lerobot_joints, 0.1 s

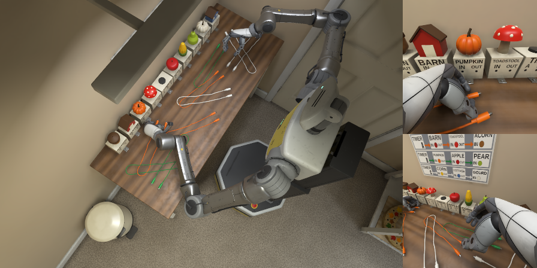R joints 6 83 -13 110 -85 38 -153, 517 -333 203, 0 54 -84, 100 0 0, 40, tips 14 23 134, 25 79 135, 6 79 135, -11 80 131. L joints 29 38 -47 95 24 -45 80, 692 157 3, 10 -53 -84, -98 -21 1, 10, tips 17 -32 121, 18 -69 122, 6 -47 79, -11 -43 71. Torso joints 766. Base. Camera 302 523 1513, 9 -28 -96, -87 -49 6
{"right_j1.pos": 5.5, "right_j2.pos": 83.1, "right_j3.pos": -13.4, "right_j4.pos": 110.4, "right_j5.pos": -84.5, "right_j6.pos": 38.5, "right_j7.pos": -153.0, "right_grip.pos": 38, "right_thumb_x.pos": 14.0, "right_thumb_y.pos": 22.9, "right_thumb_z.pos": 134.2, "right_index_x.pos": 24.7, "right_index_y.pos": 78.6, "right_index_z.pos": 135.2, "right_middle_x.pos": 6.5, "right_middle_y.pos": 78.8, "right_middle_z.pos": 135.2, "right_ring_x.pos": -11.3, "right_ring_y.pos": 79.7, "right_ring_z.pos": 131.4, "left_j1.pos": 28.9, "left_j2.pos": 38.4, "left_j3.pos": -46.5, "left_j4.pos": 95.5, "left_j5.pos": 23.7, "left_j6.pos": -45.4, "left_j7.pos": 80.3, "left_grip.pos": 10, "left_thumb_x.pos": 16.7, "left_thumb_y.pos": -31.8, "left_thumb_z.pos": 121.3, "left_index_x.pos": 18.1, "left_index_y.pos": -69.3, "left_index_z.pos": 122.3, "left_middle_x.pos": 6.4, "left_middle_y.pos": -46.8, "left_middle_z.pos": 79.1, "left_ring_x.pos": -10.9, "left_ring_y.pos": -43.4, "left_ring_z.pos": 70.9, "t1.pos": 766.4, "forward.pos": 0.0, "left.pos": 0.0, "turn_left.pos": 0.0}

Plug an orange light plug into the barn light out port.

{"right_j1.pos": 5.6, "right_j2.pos": 83.1, "right_j3.pos": -13.4, "right_j4.pos": 110.4, "right_j5.pos": -84.5, "right_j6.pos": 38.6, "right_j7.pos": -152.9, "right_grip.pos": 38, "right_thumb_x.pos": 13.9, "right_thumb_y.pos": 23.2, "right_thumb_z.pos": 134.2, "right_index_x.pos": 24.7, "right_index_y.pos": 78.7, "right_index_z.pos": 135.2, "right_middle_x.pos": 6.5, "right_middle_y.pos": 79.2, "right_middle_z.pos": 135.2, "right_ring_x.pos": -11.3, "right_ring_y.pos": 79.5, "right_ring_z.pos": 131.4, "left_j1.pos": 28.1, "left_j2.pos": 37.8, "left_j3.pos": -46.3, "left_j4.pos": 95.0, "left_j5.pos": 22.0, "left_j6.pos": -44.7, "left_j7.pos": 80.6, "left_grip.pos": 0, "left_thumb_x.pos": 16.8, "left_thumb_y.pos": -38.6, "left_thumb_z.pos": 119.6, "left_index_x.pos": 19.2, "left_index_y.pos": -62.5, "left_index_z.pos": 119.7, "left_middle_x.pos": 6.4, "left_middle_y.pos": -46.9, "left_middle_z.pos": 78.0, "left_ring_x.pos": -10.9, "left_ring_y.pos": -43.4, "left_ring_z.pos": 69.8, "t1.pos": 765.7, "forward.pos": 0.0, "left.pos": -0.1, "turn_left.pos": 0.0}
